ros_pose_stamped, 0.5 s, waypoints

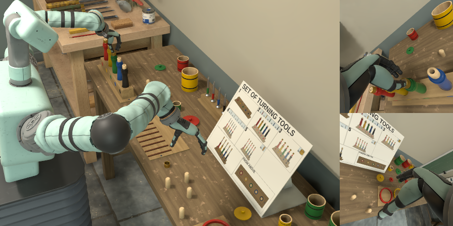R 464 -323 265, 0 0 -100, 78 -63 0, 81, tips 13 -10 103, 18 89 104, 3 90 105. L 508 547 180, 1 1 -100, -90 -44 -2, 16, tips 13 -25 105, 20 -52 106, 5 -55 107. Base. Camera -12 -1264 1146, 33 74 -58, 91 -40 0
right_pose: {position: {x: 0.4639, y: -0.3231, z: 0.2648}, orientation: {x: -0.903, y: -0.431, z: 0.001, w: 0.002}}
right_gripper: {position: 0.0806}
right_thumb: {thumb_x: 0.0126, thumb_y: -0.0104, thumb_z: 0.1033}
right_index: {index_x: 0.0178, index_y: 0.0890, index_z: 0.1043}
right_middle: {middle_x: 0.0034, middle_y: 0.0896, middle_z: 0.1053}
left_pose: {position: {x: 0.5077, y: 0.5471, z: 0.1804}, orientation: {x: -0.847, y: 0.531, z: -0.004, w: 0.008}}
left_gripper: {position: 0.0158}
left_thumb: {thumb_x: 0.0130, thumb_y: -0.0250, thumb_z: 0.1051}
left_index: {index_x: 0.0201, index_y: -0.0521, index_z: 0.1056}
left_middle: {middle_x: 0.0051, middle_y: -0.0547, middle_z: 0.1070}
base: {forward: 0.0000, left: 0.0000, turn_left: 0.000}

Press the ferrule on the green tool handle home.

right_pose: {position: {x: 0.4632, y: -0.3229, z: 0.2654}, orientation: {x: -0.903, y: -0.430, z: 0.000, w: 0.002}}
right_thumb: {thumb_x: 0.0126, thumb_y: -0.0103, thumb_z: 0.1033}
left_pose: {position: {x: 0.5033, y: 0.5468, z: 0.1716}, orientation: {x: -0.847, y: 0.531, z: -0.004, w: 0.003}}
left_gripper: {position: 0.0224}
left_thumb: {thumb_x: 0.0122, thumb_y: -0.0164, thumb_z: 0.1065}
left_index: {index_x: 0.0201, index_y: -0.0516, index_z: 0.1055}
left_middle: {middle_x: 0.0051, middle_y: -0.0521, middle_z: 0.1054}
base: {forward: -0.0001, left: -0.0001, turn_left: 0.000}
